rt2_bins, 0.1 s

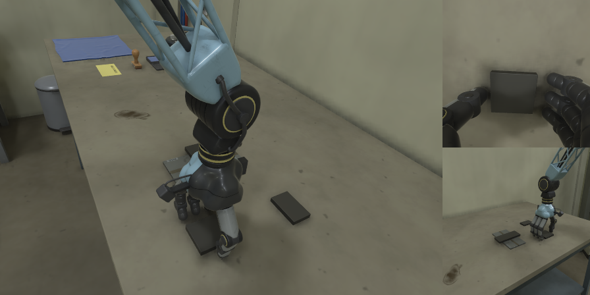R 762 -115 852, 0 1 -100, -1 100 1, 88, tips 0 -56 175, 30 54 178, 0 55 178, -30 54 178. Camera 559 -428 1315, 46 67 -58, 86 -51 9

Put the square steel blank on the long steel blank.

0 128 128 128 128 128 128 141 128 130 128 128 125 128 128 126 128 128 125 128
